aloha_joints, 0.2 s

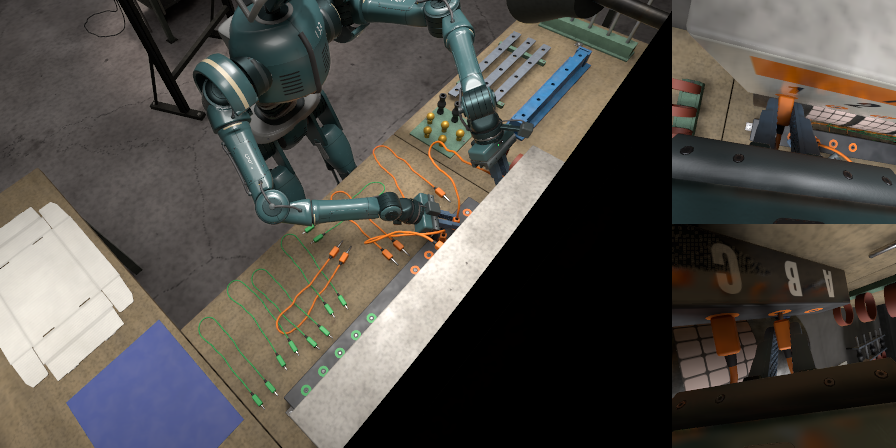R joints 56 21 -76 73 -133 22 14, 627 21 78, 62 62 -49, -71 71 0, 15. L joints 102 12 -104 57 -96 65 -132, 689 86 266, 52 0 -85, 0 -100 0, 15. Torso joints 396. Base. Camera 872 -577 1134, -40 31 -86, 72 68 -9
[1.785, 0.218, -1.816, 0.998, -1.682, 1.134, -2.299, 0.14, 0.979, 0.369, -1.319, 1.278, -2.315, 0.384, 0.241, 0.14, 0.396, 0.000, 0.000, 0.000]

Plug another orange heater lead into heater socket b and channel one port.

[1.785, 0.215, -1.818, 0.996, -1.689, 1.128, -2.291, 0.00, 0.972, 0.342, -1.346, 1.217, -2.292, 0.371, 0.220, 0.00, 0.394, 0.000, 0.000, 0.000]
